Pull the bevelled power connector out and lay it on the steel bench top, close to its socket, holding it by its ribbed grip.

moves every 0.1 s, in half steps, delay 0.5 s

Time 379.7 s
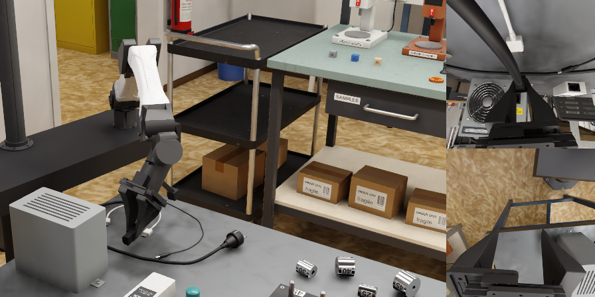C523 R351657526499600501564499577075 L458692566463571440590511458018

L498540514504502500500
hold
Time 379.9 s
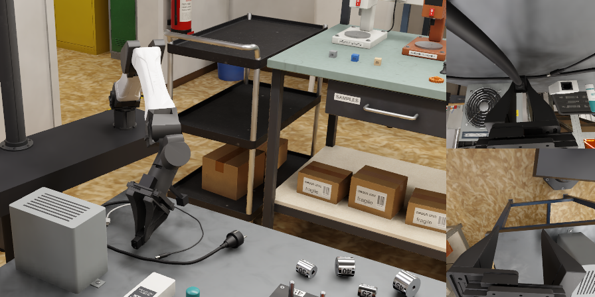C523 R351657526499600501564499577075 L462696567465569437590504456018

L499540516506502499522
hold
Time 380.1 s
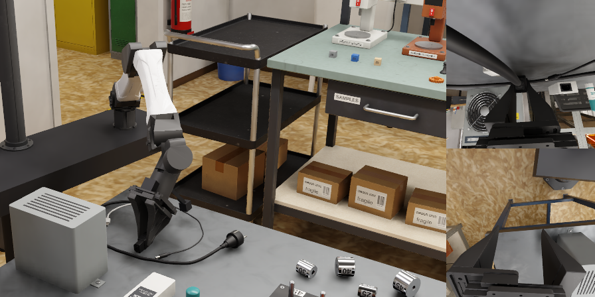C523 R351657526499600501564499577075 L462697566465567434589502454018

L499540516
hold
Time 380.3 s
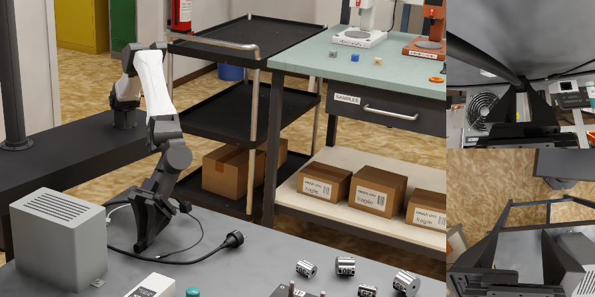C523 R351657526499600501564499577075 L462697565464566434589501454018

L500532513
L503510512504500500500
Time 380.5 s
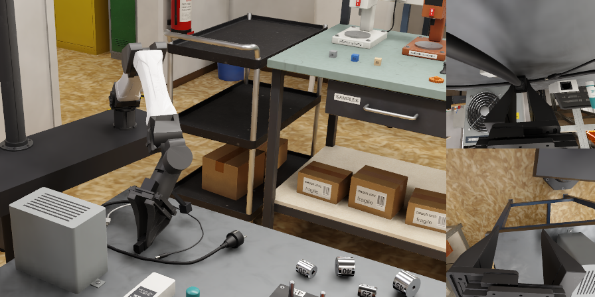C523 R351657526499600501564500577075 L462697565464566434589501454018

L504484509503500501500
L507456506502500499500
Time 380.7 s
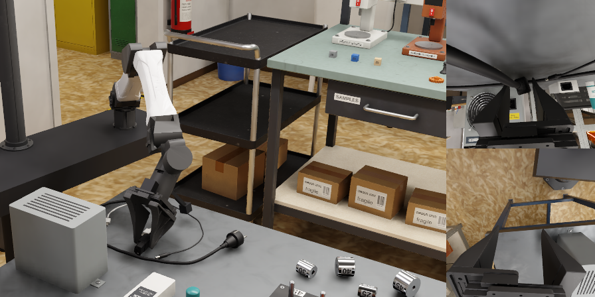C523 R351657526499600501564500577075 L462698566464566434589501454040

L507428506500500500500
L506394508498502501500
L507358510496504502535
L510326513
L516308515488504499500
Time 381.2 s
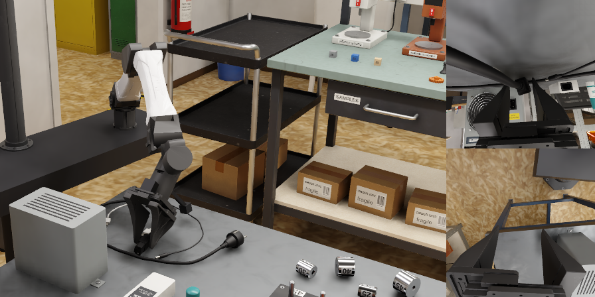C523 R351657526499600501564500577075 L462698566464566434589501453040

L520320515486504498500
L521348517486502498500
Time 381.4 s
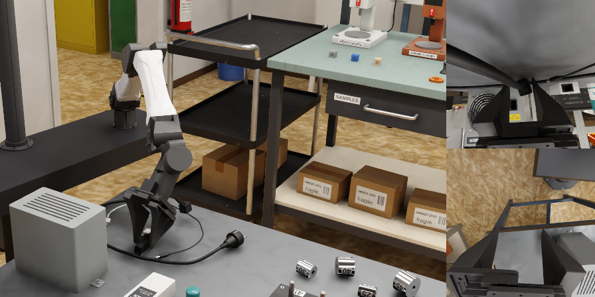C523 R351657526499600501564499577075 L462698567464567435588503453040

L515394517
hold
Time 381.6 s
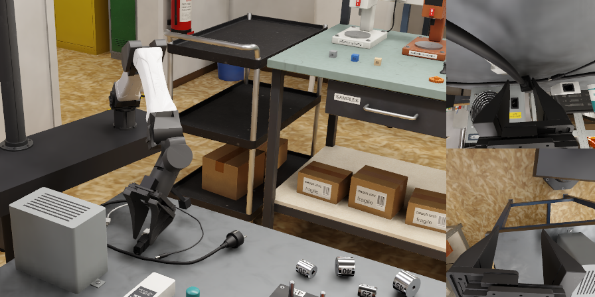C523 R351657526499600501564500577075 L462694568463569437588505454044

L501462513
hold
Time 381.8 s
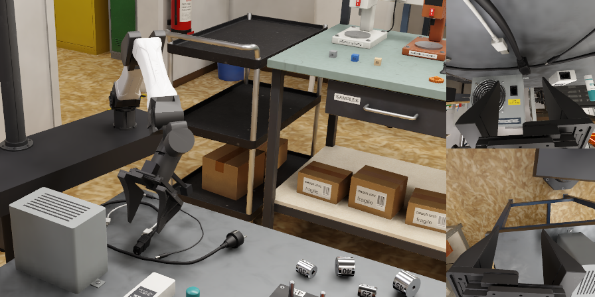C523 R351657526499600501564500577075 L463684568464568436588503454075

hold
hold
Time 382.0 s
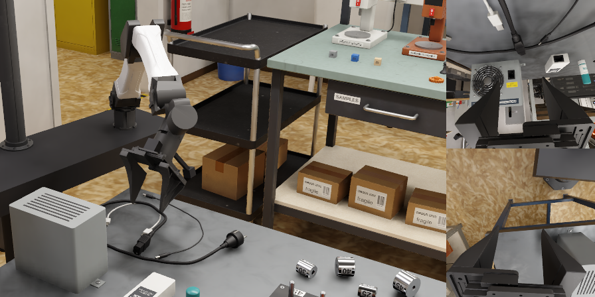C523 R351657526499600501564500577075 L465672569464565433589500454075

hold
hold
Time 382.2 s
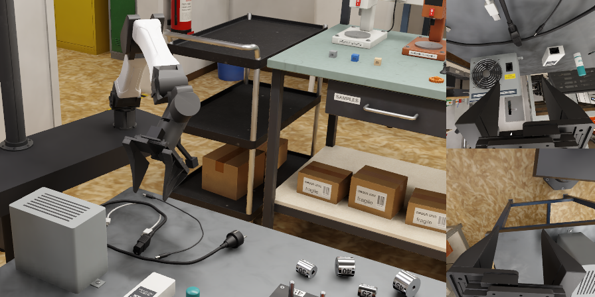C523 R351657526499600501564500577075 L466668570465564432589500454075

hold
hold
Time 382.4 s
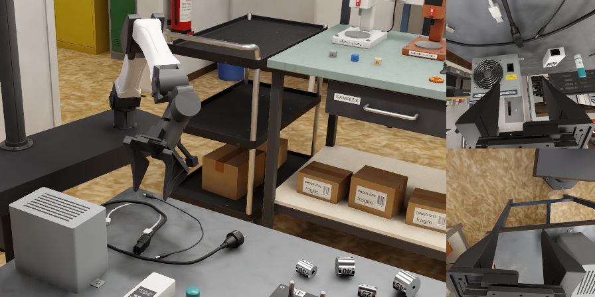C523 R351657526499600501564499577075 L466668571465565433589501454075

hold
hold
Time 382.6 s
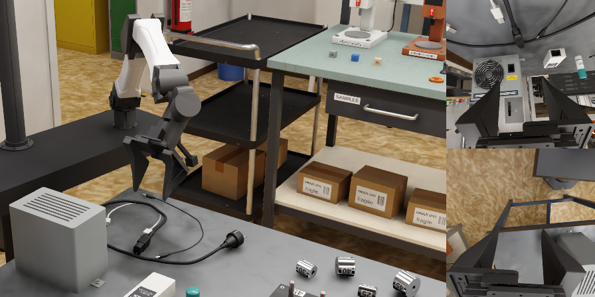C523 R351657526499600501564500577075 L466668571464566434589502454075

hold
hold
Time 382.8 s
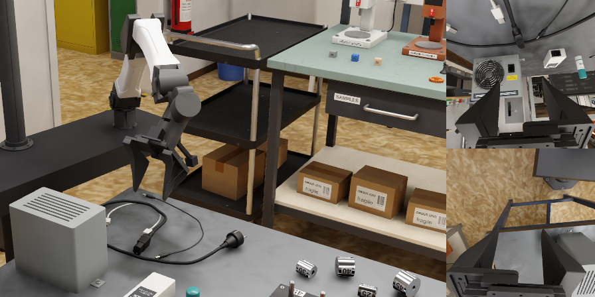C523 R351657526499600501564499577075 L466668571464566434589502454075

hold
hold
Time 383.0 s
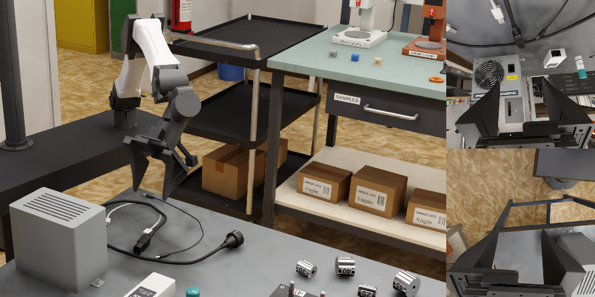C523 R351657526499600501564499577075 L466668571464566434589502454075

hold
hold
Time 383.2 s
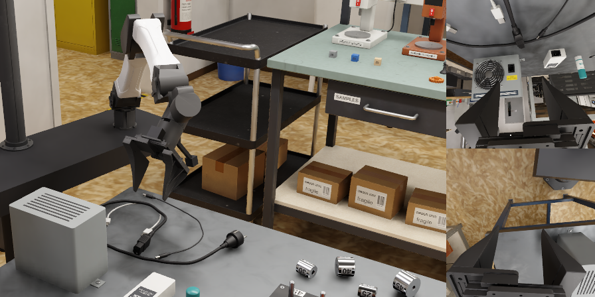C523 R351657526499600501564499577075 L466668571464566434589502454075

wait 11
L501466497
done
